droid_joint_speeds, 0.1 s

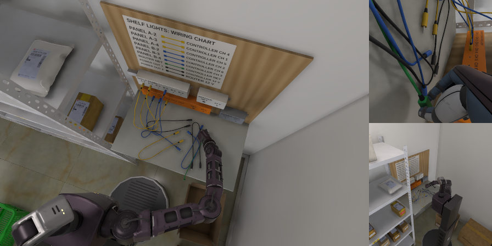R joints 65 65 -87 77 122 -23 -107, 584 -346 893, 64 -22 -74, 26 96 -6, 2, tips 13 28 105, 14 48 106, 5 38 55, -8 35 49, -18 34 44. Torso joints 695. Base. Camera 250 -314 1977, 31 10 -94, 31 -95 1

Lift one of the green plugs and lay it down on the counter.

[0.58, 0.00, -0.22, 0.03, -0.56, 0.03, 0.48, 1.00, 0.000, 0.000, 0.000, 0.000, 0.000, 0.000, 0.000, 0.000, 0.000, 0.000, 0.000, 0.000, 0.000, 0.000, 0.000, 0.002, 0.000, 0.000, 0.00]
